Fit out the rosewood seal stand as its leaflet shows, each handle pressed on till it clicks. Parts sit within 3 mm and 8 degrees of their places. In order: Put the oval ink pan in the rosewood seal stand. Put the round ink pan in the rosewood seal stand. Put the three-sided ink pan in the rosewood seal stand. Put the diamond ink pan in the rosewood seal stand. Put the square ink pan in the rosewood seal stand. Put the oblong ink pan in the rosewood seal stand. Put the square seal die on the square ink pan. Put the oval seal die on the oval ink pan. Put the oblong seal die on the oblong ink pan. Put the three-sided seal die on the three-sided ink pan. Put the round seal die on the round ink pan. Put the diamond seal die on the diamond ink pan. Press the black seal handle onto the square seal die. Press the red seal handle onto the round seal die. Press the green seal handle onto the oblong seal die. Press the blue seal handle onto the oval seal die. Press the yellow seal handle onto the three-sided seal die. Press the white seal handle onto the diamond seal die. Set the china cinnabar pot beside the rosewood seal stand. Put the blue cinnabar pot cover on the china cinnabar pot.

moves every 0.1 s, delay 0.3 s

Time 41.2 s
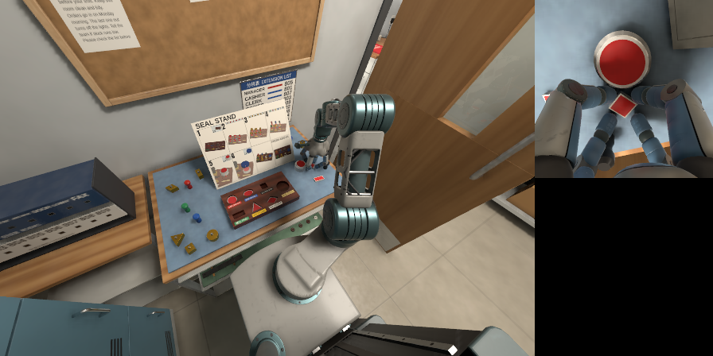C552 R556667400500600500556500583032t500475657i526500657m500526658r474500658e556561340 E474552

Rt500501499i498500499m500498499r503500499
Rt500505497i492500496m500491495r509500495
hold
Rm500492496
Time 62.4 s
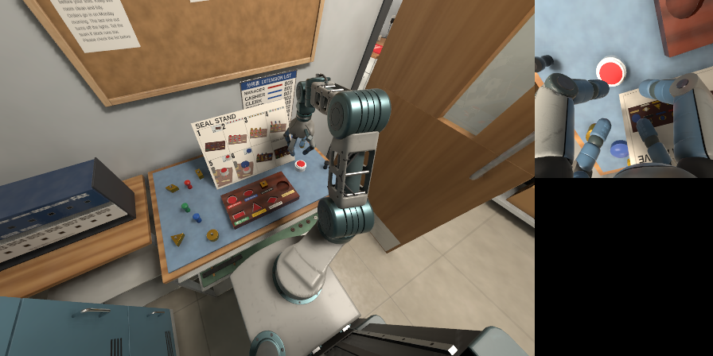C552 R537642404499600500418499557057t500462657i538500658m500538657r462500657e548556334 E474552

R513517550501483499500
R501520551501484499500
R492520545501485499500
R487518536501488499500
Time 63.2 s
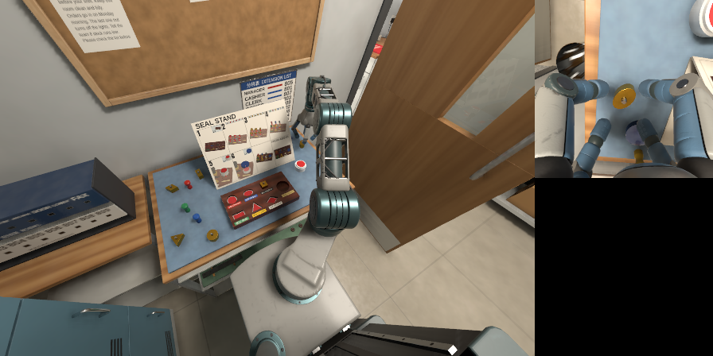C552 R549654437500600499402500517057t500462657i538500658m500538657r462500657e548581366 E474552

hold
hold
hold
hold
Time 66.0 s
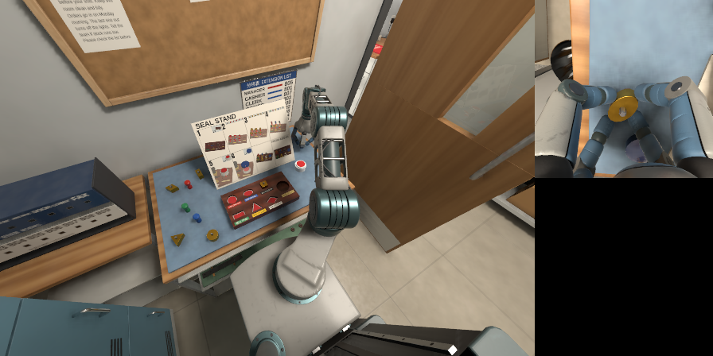C552 R548666439500600500402500518027t500474658i531500657m500520658r470500658e547585369 E474552

hold
hold
R503493490500501500500
R506487478500503500500e510481480
R507483465500505500500
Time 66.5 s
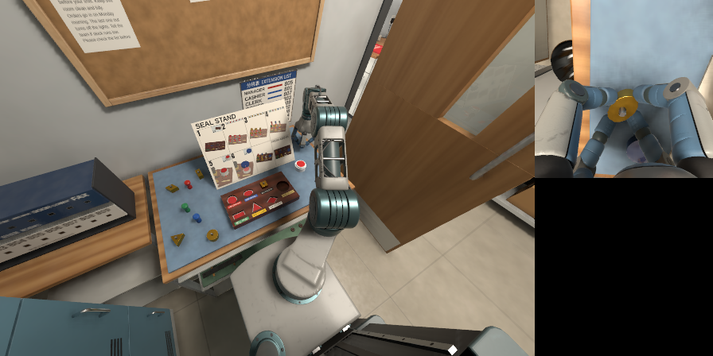C552 R548666439500600500402500518024t500476657i529500657m500519657r472500657e547585369 E474552

R507484456500507500500
R502484451500508500500
R497484449499509500500
R488484451499510501500
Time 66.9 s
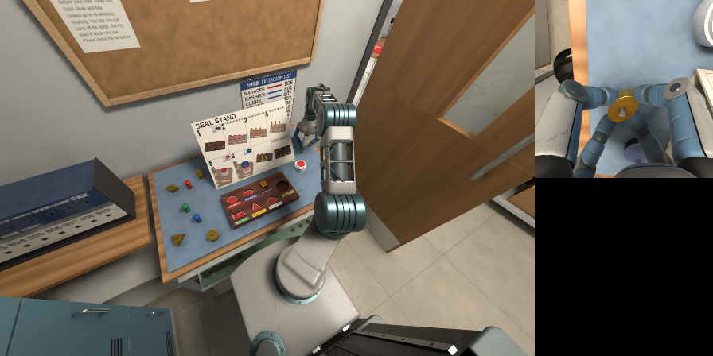C552 R550662431500600500402500522024t500476657i529500657m500519657r472500657e550577361 E474552

R478484456499510501500
R469483462499510500500
R461484468498511500500
R455486474498511501500m500483490
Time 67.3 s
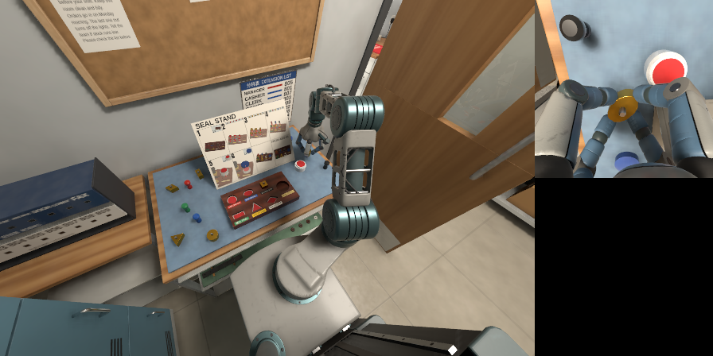C552 R550656412500600501406500533024t500476657i529500657m500519657r472500657e553563342 E474552

R452488478499511501500
R450490479499512500500e486496490
R450492480499512500500
R451495479499512500500
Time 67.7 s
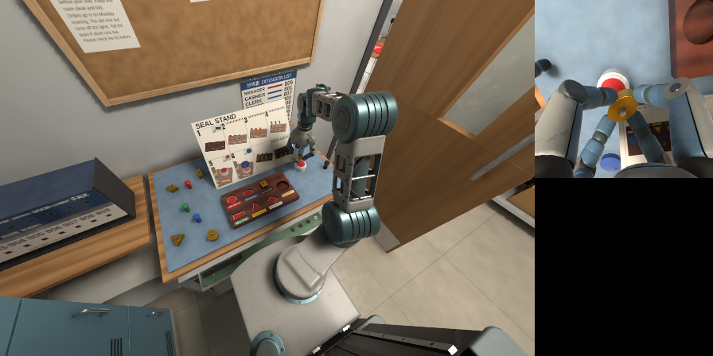C552 R534648395500600501413500550024t500476657i529500657m500519657r472500657e549555330 E474552

R451498478499512501500
R453501475499512501500
R457504472500512500500
R459508468500512500500
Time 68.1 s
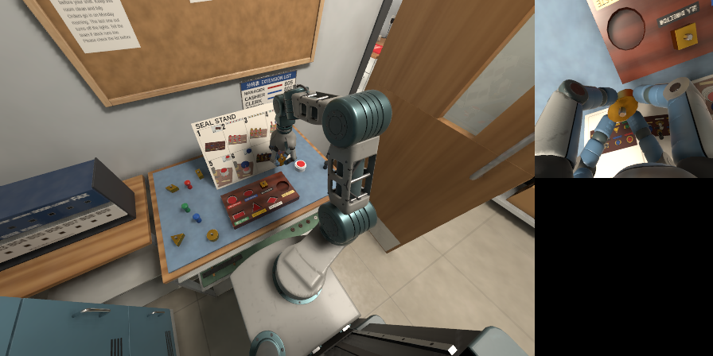C552 R513645386500600500424500565024t500476657i529500657m500519657r472500657e542553326 E474552

R461511466499512501500
R466515464499513501500
R470518464500513500500
R476518469500510500500
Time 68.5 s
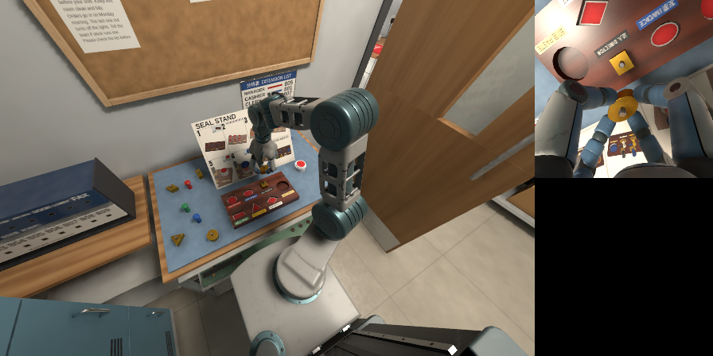C552 R494647374500600500437500577024t500476657i529500657m500519657r472500657e536552324 E474552

R484516477499507501500
R493510488499504501500m500483492r520500491
hold
hold
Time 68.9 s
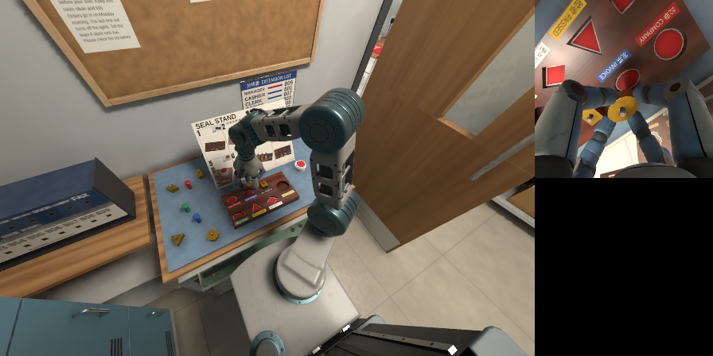C552 R481655359500600500451500587024t500476657i529500657m500519657r472500657e530552322 E474552

hold
hold
hold
R499499501i479500490
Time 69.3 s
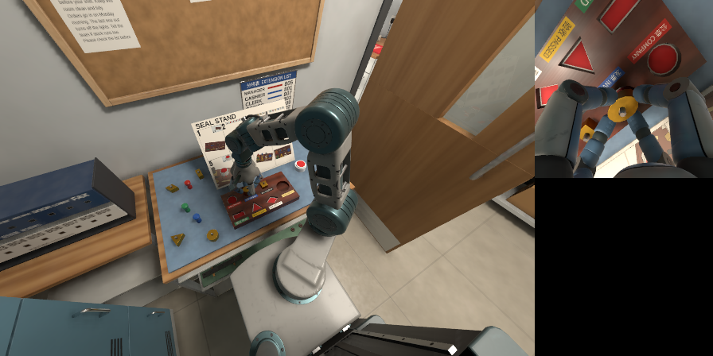C552 R479657356500600499454500589024t500476657i529500657m500519657r472500657e528552322 E474552

hold
hold
hold
R501503499
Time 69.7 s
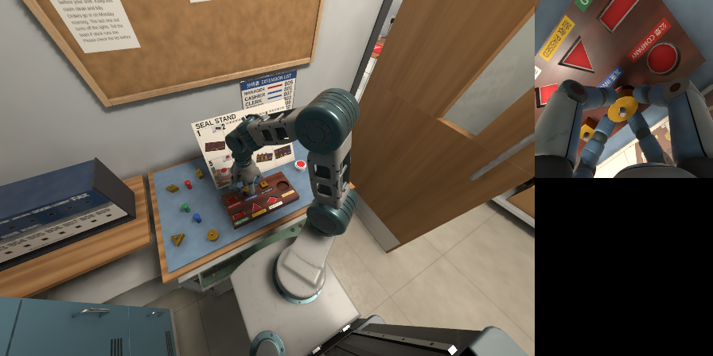C552 R479657356500600499454500589024t500476657i529500657m500519657r472500657e528552322 E474552

R501507498
R501509499500501500500
R500508500
hold
R500501500
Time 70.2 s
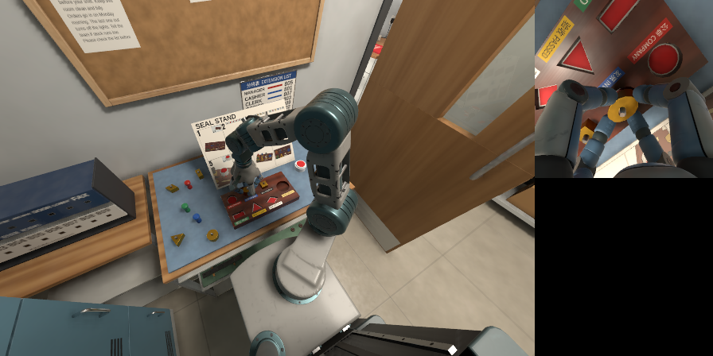C552 R479659356500600499454501589024t500476657i529500657m500519657r472500657e528552323 E474552

hold
hold
R500501500t500507497i489500496m500492496r511500496
Rt500500499i499500500m500500501r499500500
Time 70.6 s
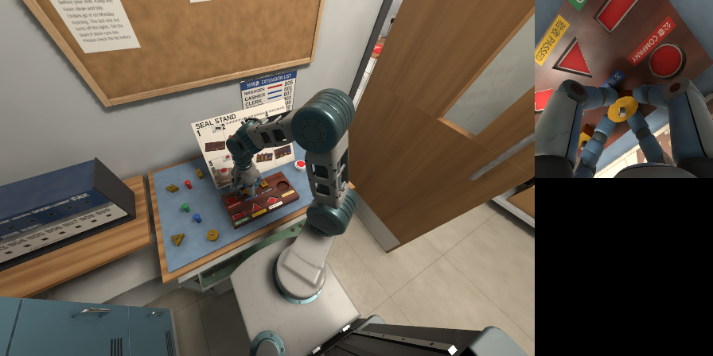C552 R479661356500600499455500589025t500476657i529500657m500520657r471500657e527553323 E474552

Rt500498500i502500500m500502500r498500500
R500499500t500496500i504500500m500504500r496500500
R499493500t500489500i511500500m500517499r490500500
R497485500t500478500i522500500m500527499r480500500
R488478500500499500500t500483500i516500500m500522500r485500500
R477476499500498499500i507500500r492500500
R462483500500497499500t500498500
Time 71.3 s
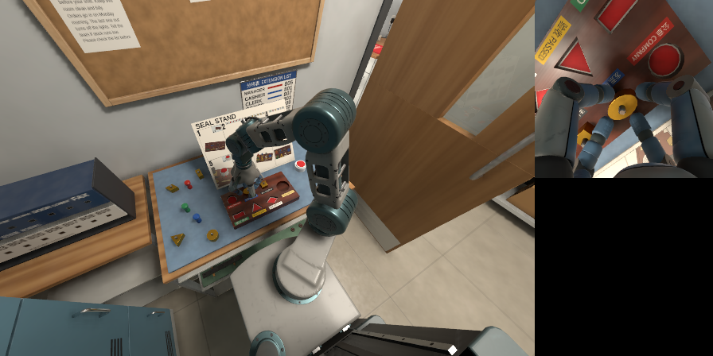C552 R479659356500600499455501589041t500468657i536500657m500528657r465500657e527553323 E474552

R452493501500497500500r501500500e469509511
R447501501500497500500e461512513
R447503501500496500500e458513513
R446503502500496500500e457513512
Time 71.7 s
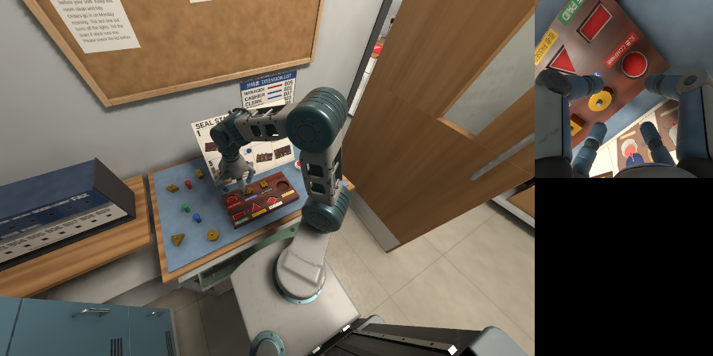C552 R466650356500600499452501588073t500454657i547500657m500546657r453500657e524552323 E474552

R447502503501497500500e457515510
R448501504501497500500
R448501505501496500500
R448501509500496501500
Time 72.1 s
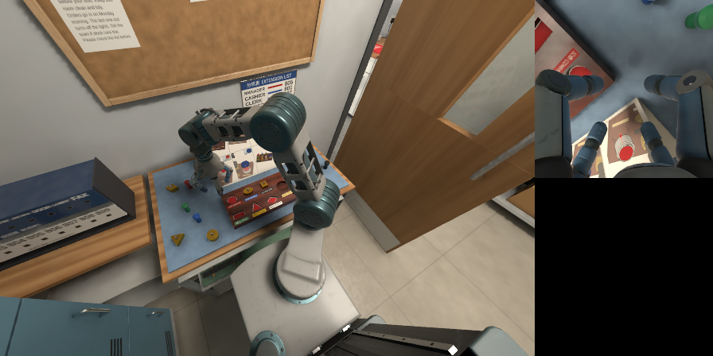C552 R444651357501600499448502585073t500454657i547500657m500546657r454500657e506557329 E474552

R449500512500496501500
R455501520501497500500
R463503528501497500500
R482505538501496501500
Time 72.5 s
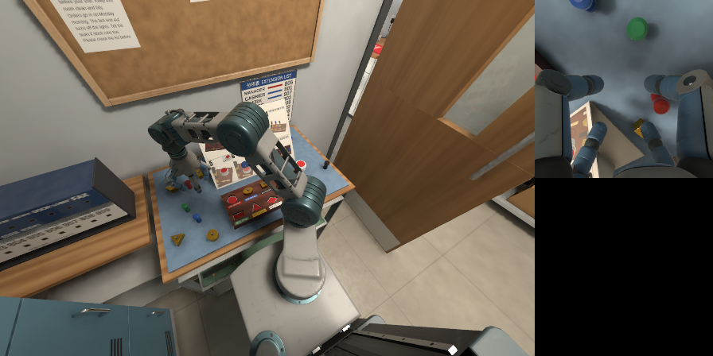C552 R421651360502600499443502582073t500454657i547500657m500546657r454500657e487565333 E474552

R501507545501496501500
R514507542501497501500
R518507533501498500500
R513504519
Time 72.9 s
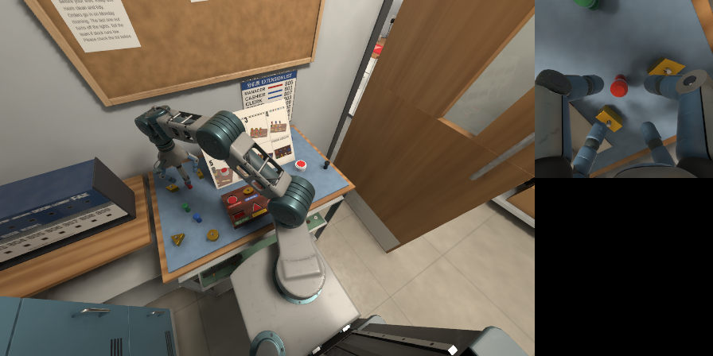C552 R409653373502600499439502579073t500454657i547500657m500546657r454500657e471574339 E474552

hold
hold
R500500499500500500500
hold
